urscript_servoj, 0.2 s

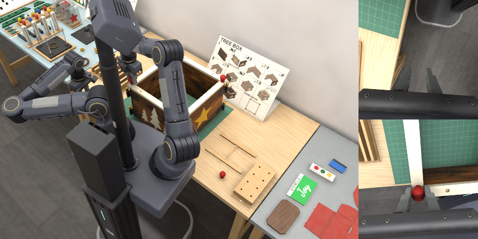R joints -58 56 8 74 -16 69 79, 299 238 256, 0 0 -100, -13 -99 0, 27. L joints 130 77 118 136 -81 103 -78, 152 427 163, 0 0 -100, -100 -8 0, 30. Torso joints 585. Base. Camera -523 -569 1313, 54 35 -77, 56 -83 1
servoj([-1.0154, 0.9843, 0.1321, 1.2954, -0.2801, 1.2017, 1.3785]) # right
rq_move(193) # right
servoj([2.2608, 1.3523, 2.0577, 2.3675, -1.4160, 1.7949, -1.3554]) # left
rq_move(186) # left
set_torso([0.585])
set_base([0.000, 0.000, 0.0000])

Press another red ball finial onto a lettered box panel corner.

servoj([-1.0157, 0.9790, 0.1323, 1.2982, -0.2796, 1.2037, 1.3782]) # right
rq_move(255) # right
servoj([2.2609, 1.3518, 2.0583, 2.3697, -1.4154, 1.7949, -1.3533]) # left
set_base([0.000, 0.000, 0.0005])
